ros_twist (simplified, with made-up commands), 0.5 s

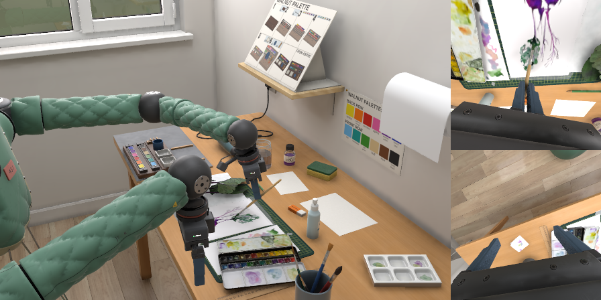R 608 -608 190, 0 0 -100, 0 100 0, 110. L 875 -208 89, 21 -3 -98, 16 99 0, 6. Base. Camera 483 -1450 857, 21 88 -43, 97 -24 -2

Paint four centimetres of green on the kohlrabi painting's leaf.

right_twist: {linear: {x: 0.000, y: 0.000, z: 0.000}, angular: {x: 0.00, y: 0.00, z: 0.00}}
right_gripper: {position: 0.110}
left_twist: {linear: {x: 0.022, y: -0.004, z: -0.010}, angular: {x: 0.00, y: -0.01, z: -0.01}}
left_gripper: {position: 0.000}
cmd_vel: {linear: {x: 0.000, y: 0.000}, angular: {z: 0.000}}
